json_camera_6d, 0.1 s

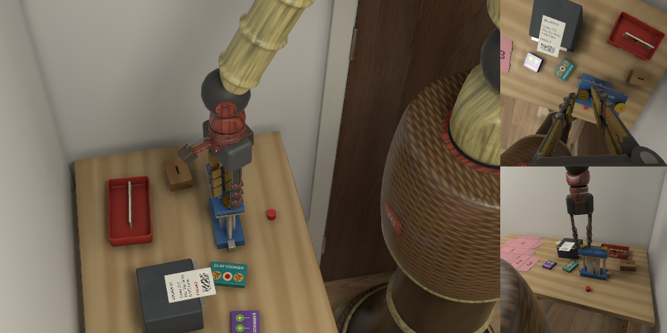R -41 51 1478, 0 63 78, -55 -65 52, 35. Camera 1359, 0 -62 -78
{"arm": {"position": [-0.041, 0.051, 1.478], "rotation": [-0.836, 0.425, -0.347, -0.549, -0.652, 0.523], "gripper": 0.035}}

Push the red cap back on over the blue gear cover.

{"arm": {"position": [-0.023, 0.034, 1.476], "rotation": [-0.686, 0.566, -0.457, -0.727, -0.535, 0.430], "gripper": 0.035}}
